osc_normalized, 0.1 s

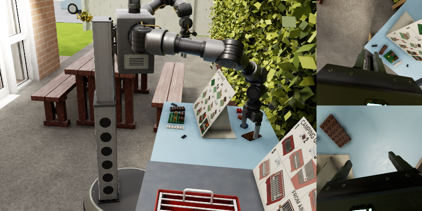R 590 -353 103, -1 0 -100, 8 -100 0, 108. L 396 301 318, 0 1 -100, 24 -97 -1, 25. Base. Camera -80 -1591 804, 15 90 -40, 99 -15 3

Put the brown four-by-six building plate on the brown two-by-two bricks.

[0.031, -0.006, -0.050, 0.004, -0.005, 0.118, -0.99, 0.000, 0.000, 0.000, 0.000, 0.000, 0.000, 0.55, 0.000, 0.000, 0.000]
